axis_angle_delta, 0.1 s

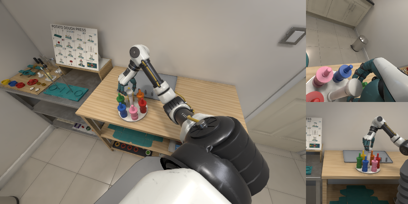R 483 -287 175, 0 0 -100, 21 98 1, 35, tips 15 19 124, 24 70 125, 7 68 125, -10 40 66, -21 39 59. Base. Head -44 50. Camera 53 -58 648, 45 -45 -77, -70 -72 1

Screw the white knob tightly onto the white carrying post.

position: 0.0 0.0 -0.1; rotation: -0.01 0.02 -1.00 21.5; gripper: 1.9; thumb: 0.0 0.7 -0.1; index: 0.0 -0.3 -0.1; middle: 0.0 -0.3 -0.2; ring: 0.0 0.0 -0.3; little: 0.1 0.0 -0.3
base: 0.0 0.0 0.0
